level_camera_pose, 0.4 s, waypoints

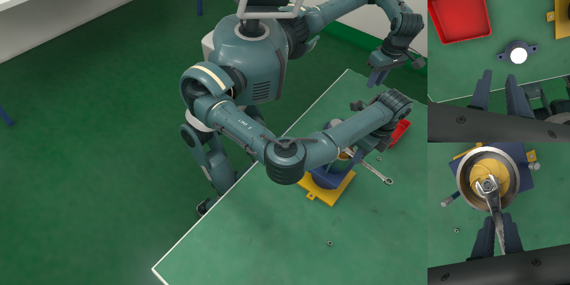R 421 727 505, -2 100 -2, 77 3 63, 14. L 531 678 768, 0 100 0, -94 0 -35, 21. Base. Camera 912, 0 79 61, 100 0 0
R605682376498600498577503563014 L633669442500600500406500465021 B500500500

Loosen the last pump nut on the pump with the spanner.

R607681378500600499573500568001 L633670442499600500406499465021
